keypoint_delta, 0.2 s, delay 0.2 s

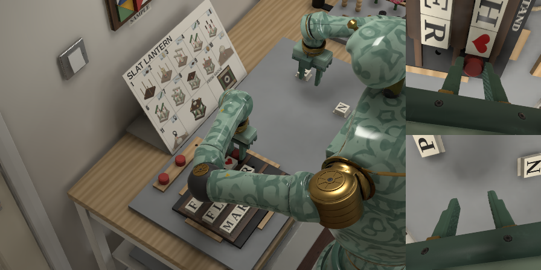R 260 1344 1351, 0 100 2, 82 1 -57, 44. L 25 1402 1112, 0 100 0, -81 0 58, 30. Base. Camera 1457, -4 76 64, 100 5 0

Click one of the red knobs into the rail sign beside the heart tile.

R499500501 L500495500523500483476500517 B500500500
